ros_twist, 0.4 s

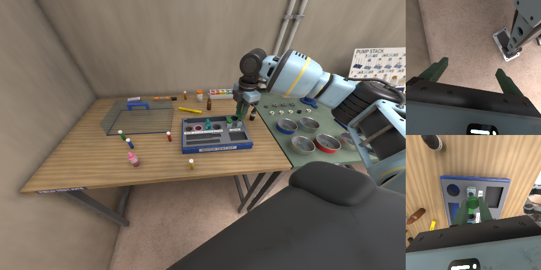R 540 -411 913, 0 0 -100, -99 12 0, 24. L 1 290 350, 33 -2 -94, -63 -75 -21, 110. Base. Camera 200 -39 1270, 62 -33 -71, -48 -88 0

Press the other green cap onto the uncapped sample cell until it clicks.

right_twist: {linear: {x: 0.010, y: -0.011, z: -0.001}, angular: {x: 0.01, y: -0.01, z: -0.03}}
right_gripper: {position: 0.016}
left_twist: {linear: {x: 0.000, y: 0.000, z: 0.000}, angular: {x: 0.00, y: 0.00, z: 0.00}}
left_gripper: {position: 0.110}
cmd_vel: {linear: {x: 0.000, y: 0.000}, angular: {z: 0.000}}
